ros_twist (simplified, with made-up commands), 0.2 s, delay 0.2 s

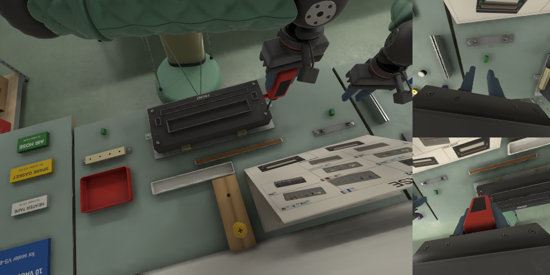R 686 385 244, 0 0 -100, 23 -97 0, 42. L 660 636 104, 0 0 -100, -8 -100 0, 28. Camera 976 240 665, -34 -7 -94, 1 100 -8

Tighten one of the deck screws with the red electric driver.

right_twist: {linear: {x: 0.004, y: -0.002, z: -0.036}, angular: {x: 0.00, y: 0.00, z: 0.00}}
right_gripper: {position: 0.032}
left_twist: {linear: {x: 0.001, y: -0.001, z: 0.000}, angular: {x: 0.00, y: 0.00, z: 0.00}}
left_gripper: {position: 0.028}
